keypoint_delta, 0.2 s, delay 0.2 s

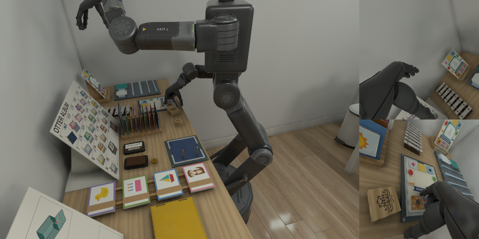R -67 598 1113, 0 100 0, -96 0 27, 61, tips 17 -6 124, 15 97 126, 7 43 74, -10 40 66, -21 39 60. L -385 151 1040, -1 100 5, 98 2 -17, 96, tips 15 12 123, 21 -106 124, 4 -106 125, -13 -107 122, -28 -104 102. Base. Camera 1419, -3 54 84, 100 5 0

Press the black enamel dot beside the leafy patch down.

R497502501513499496490500502t498494499i501513496m500500500r500500500l500500500 L497501501502499500502500500 B500500500
